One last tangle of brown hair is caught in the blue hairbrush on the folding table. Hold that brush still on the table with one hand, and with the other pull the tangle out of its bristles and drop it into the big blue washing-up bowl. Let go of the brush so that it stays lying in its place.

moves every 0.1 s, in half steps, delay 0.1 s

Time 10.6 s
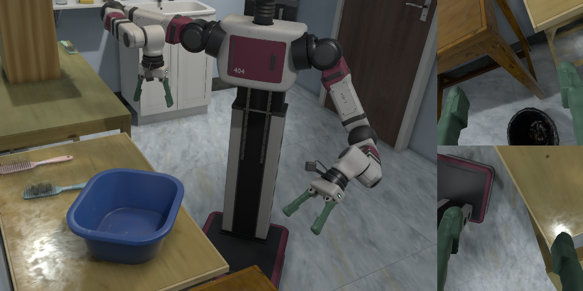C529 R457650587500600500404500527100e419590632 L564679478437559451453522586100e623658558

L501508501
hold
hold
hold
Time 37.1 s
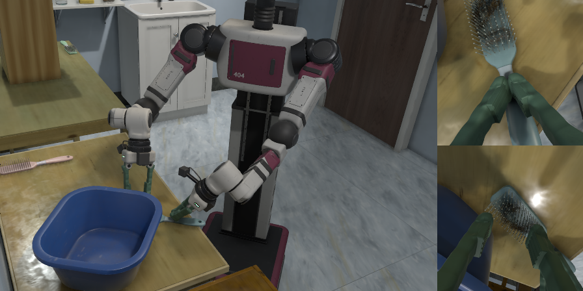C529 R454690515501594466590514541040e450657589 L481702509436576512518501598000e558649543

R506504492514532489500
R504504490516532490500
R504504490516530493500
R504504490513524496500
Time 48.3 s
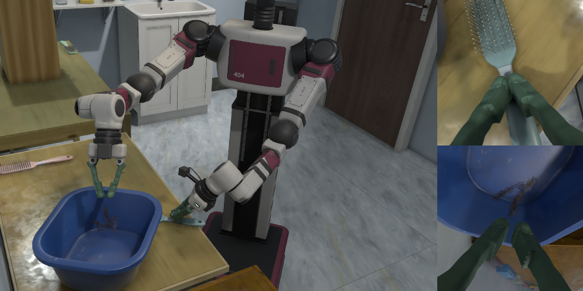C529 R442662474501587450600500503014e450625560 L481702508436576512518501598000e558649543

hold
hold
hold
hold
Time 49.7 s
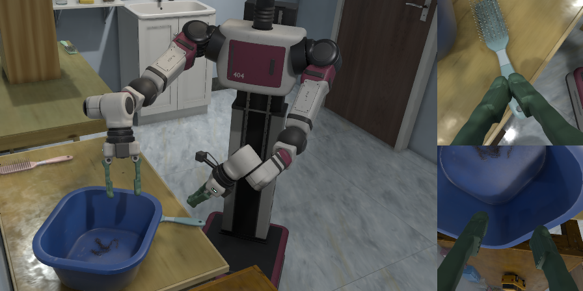C529 R456663480513590459594502533049e453629560 L499686508439578515522498598000e571657545

R553508526507462504500 L603460503499504496540
R552510525507464504500 L603462506497504494540
R552512525506464506500 L599462507494504494540
R551514526506464506500 L581468505494502494540
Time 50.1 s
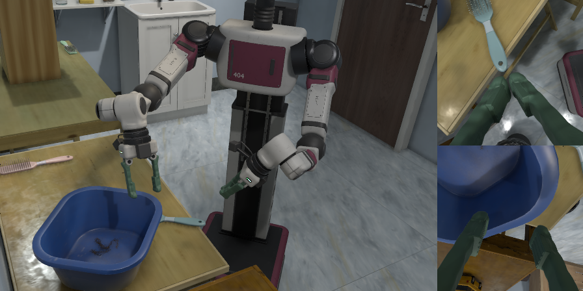C529 R468665485519593469581503558049e457633559 L521677509441580514523500597009e587659544

R549516528506462506500 L559478504494502494537
R546520527504462504500 L533490502
R545522526504464504500 L510496502
R543526527504464504500
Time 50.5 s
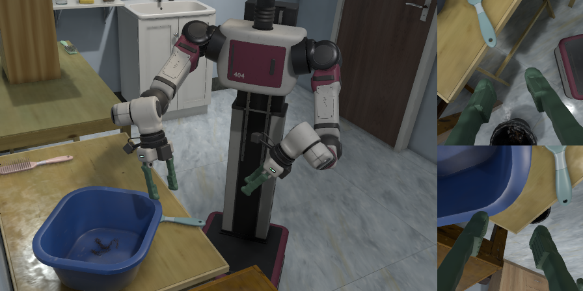C529 R479669491523595478561504579049e463638560 L532673509444582512524503597044e593659544

R543530530504464504500
R542534532503464506500
R541540533503464506500
R536546534506464506500
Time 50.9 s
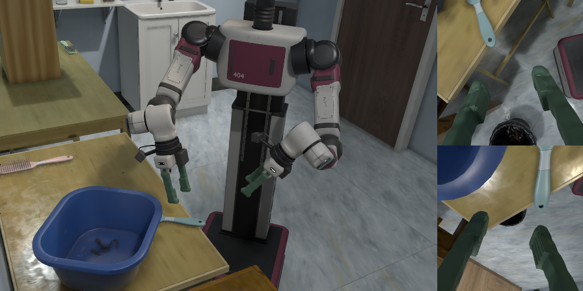C529 R488676498524596486537504593049e469645562 L532673509444582512525502597050e593659543

R531552537507464504500
R524548536506472503500
R515538527506480503500
R508522514504488501500
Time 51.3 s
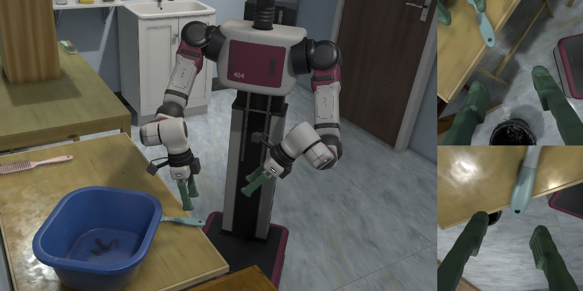C529 R494687505523597496513501599049e474650565 L532673509444582512525502597050e593659543

hold
hold
hold
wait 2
R501498501
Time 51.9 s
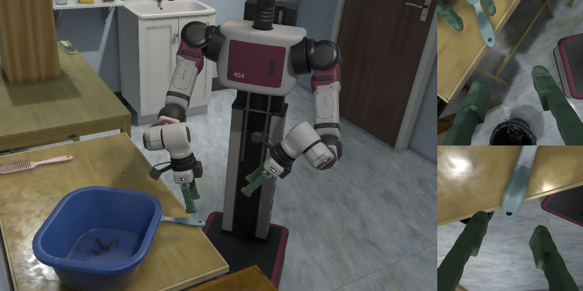C529 R495688507523597498510499600049e474651565 L532673509444582512525502597050e593659543

hold
hold
hold
R497526503500500500495
R494550503
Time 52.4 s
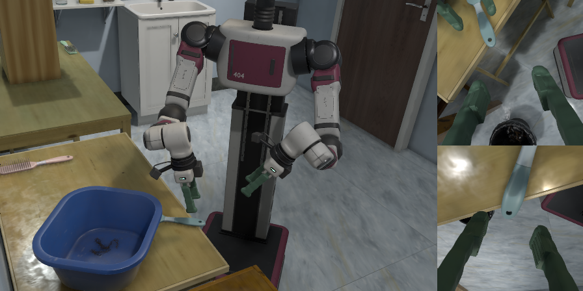C529 R495689507523597498510500600049e474651566 L532673509444582512525502597050e593659543

R494560503
R496558501
R497548500
R499534501
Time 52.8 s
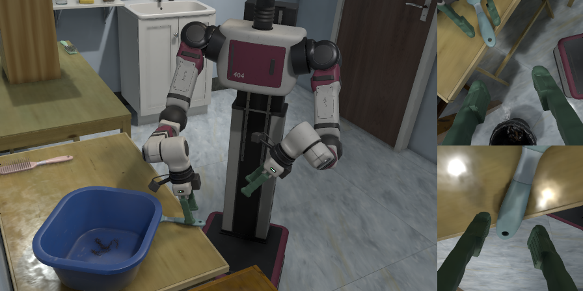C529 R494702507523597499510499599044e475654568 L532673509444582512525502597050e593659543

R499518501
hold
hold
R500506500500500500490
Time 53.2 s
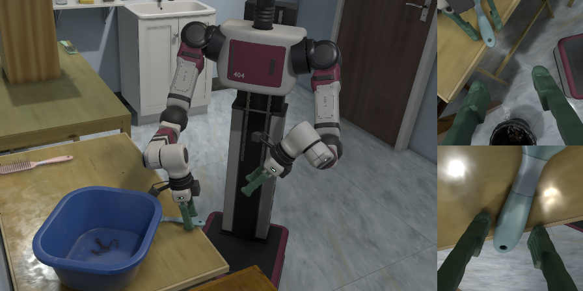C529 R494704507523597498510500600044e475654568 L532673510444582512525503597050e593659543

R500506500500500500490
R500506500500500500490
hold
hold
R500506500500500500461
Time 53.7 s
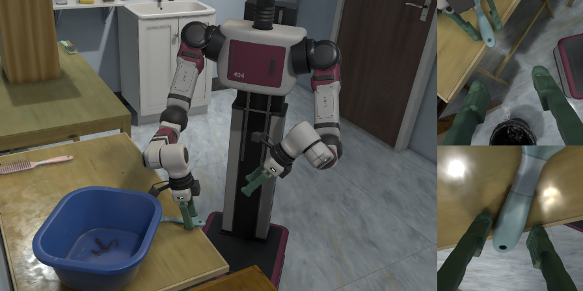C529 R494705507523597498510500600035e475654568 L532673510444582512525503597050e593659543

hold
hold
hold
hold
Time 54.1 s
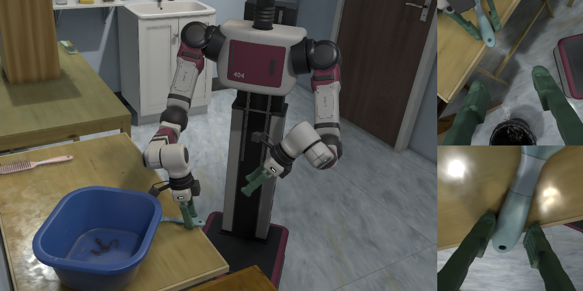C529 R494705508522597498510500600029e475654568 L532673510444582512525503597050e593659543

hold
hold
R499504499
hold
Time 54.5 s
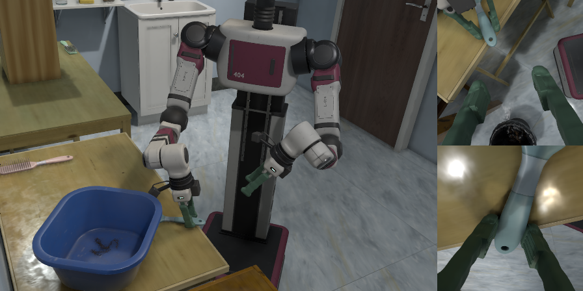C529 R494705508522597498510500600028e475654568 L532673510444582512525503597050e593659543

hold
hold
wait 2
R479492510500498500500
R456482523500494500500
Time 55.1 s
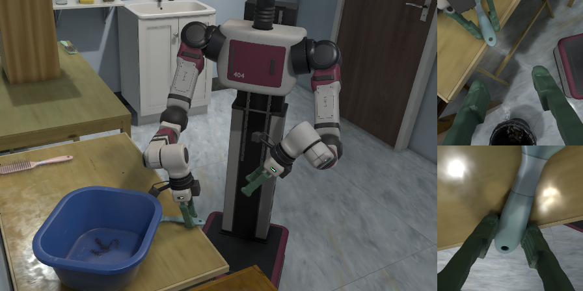C529 R494704508523597498510500600028e474655569 L532673510444582512524503597050e593659543

R434486536500490500500
R420494544500488500500
R416498548501488499500
R415500547503486500500
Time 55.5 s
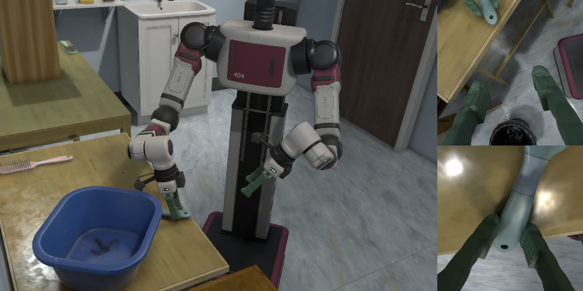C529 R478702516523597499502500600026e463657577 L532673509444582512525502597050e593659543

R415500544501486501500
R413500543500486500500
R413500543500486500500
R412500541501486501500
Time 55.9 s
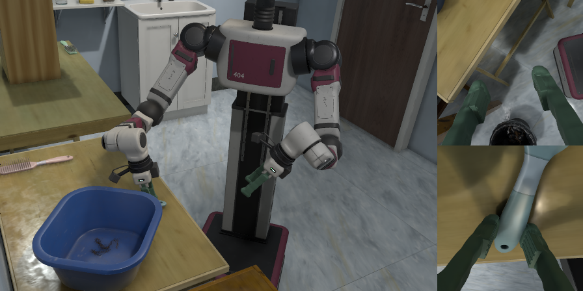C529 R459702526523597502491500600026e450655585 L532673509444582512525502597050e593659543

R412500541501486501500
R412500538499486501500
R412500538499486501500
R412500538501486501500
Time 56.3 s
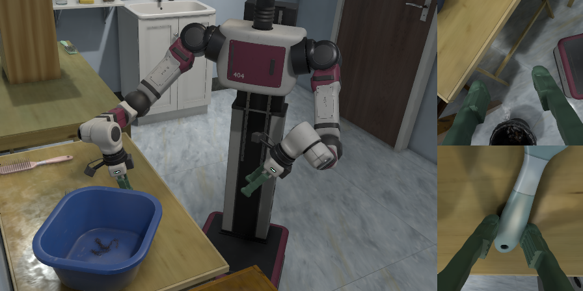C529 R439702535523597504480500598026e440649591 L532673509444582512525502597050e593659543

R409500538501486501500
R412500536500486503500
R422502532499486501500
R432506527500488500500
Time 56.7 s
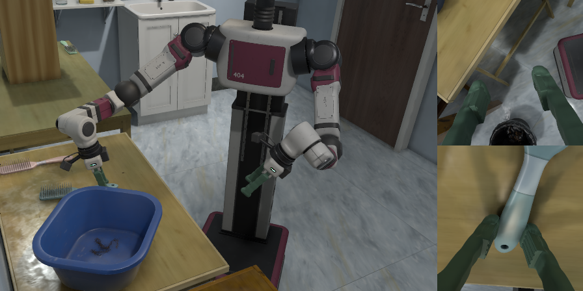C529 R419702543522597507470500595026e433642592 L532673509444582512525502597050e593659543

R453512518500492503500
R474516508
R491512503
hold
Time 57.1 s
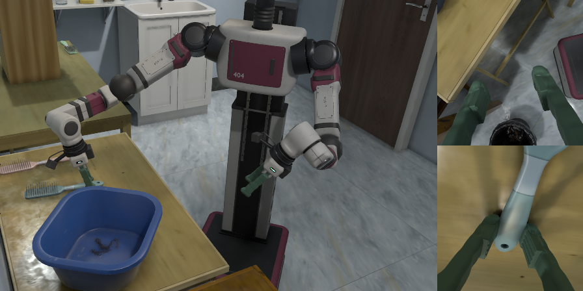C529 R411704546521597508465500594025e432638590 L532673510444582512525503597050e593659543

hold
hold
R497502500
hold
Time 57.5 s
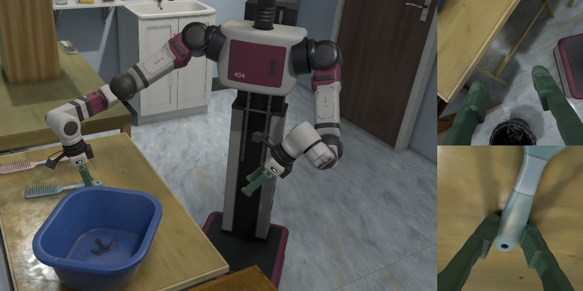C529 R411704546521597507465500594025e432638590 L532673510444582512524503597050e593659544

hold
hold
R503502500500500500500
R500500500
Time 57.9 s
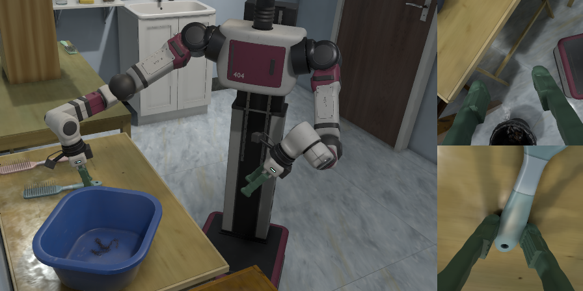C529 R410704546521597508465500594025e432638590 L532673509444582512525502597050e593659543

hold
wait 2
R500500500500500500521
hold
hold
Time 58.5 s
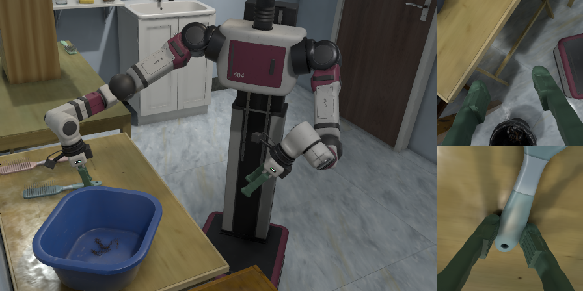C529 R410704547521597508465500594025e431638590 L532673509444582512525502597050e593659543

hold
hold
hold
hold
